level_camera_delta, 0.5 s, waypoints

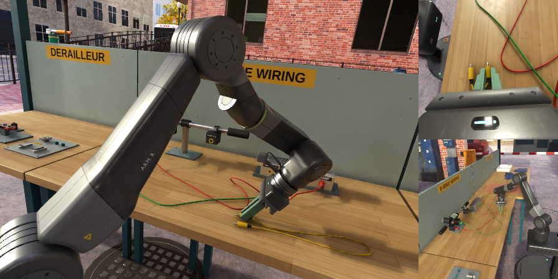R 136 393 614, -59 80 14, 24 0 97, 11. Base. Camera 1208, 3 30 96, 100 -9 0

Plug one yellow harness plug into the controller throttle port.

R514444508500518500489 B500500500
